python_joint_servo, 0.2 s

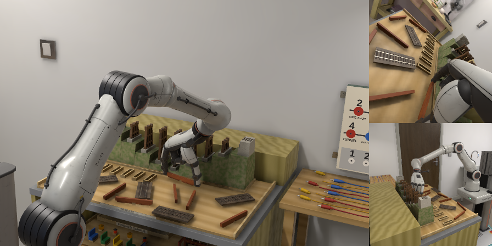R joints 11 34 81 22 76 -135, 714 17 899, 17 -1 -99, 17 98 2, 78, tips 21 -1 177, 22 135 178, 9 62 91, -14 59 81, -31 59 73. Torso joints 428. Base. Camera -714 -717 1597, 85 43 -30, 46 -89 3
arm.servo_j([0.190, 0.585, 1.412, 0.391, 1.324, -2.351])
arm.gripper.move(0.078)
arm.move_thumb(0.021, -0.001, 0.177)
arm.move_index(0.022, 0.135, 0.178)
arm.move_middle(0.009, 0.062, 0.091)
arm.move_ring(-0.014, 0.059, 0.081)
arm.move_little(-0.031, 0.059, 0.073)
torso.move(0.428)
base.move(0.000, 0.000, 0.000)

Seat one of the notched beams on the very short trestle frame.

arm.servo_j([0.191, 0.575, 1.399, 0.377, 1.345, -2.342])
arm.gripper.move(0.063)
arm.move_thumb(0.021, 0.010, 0.178)
arm.move_index(0.022, 0.125, 0.179)
arm.move_middle(0.009, 0.063, 0.089)
arm.move_ring(-0.015, 0.061, 0.079)
arm.move_little(-0.030, 0.059, 0.073)
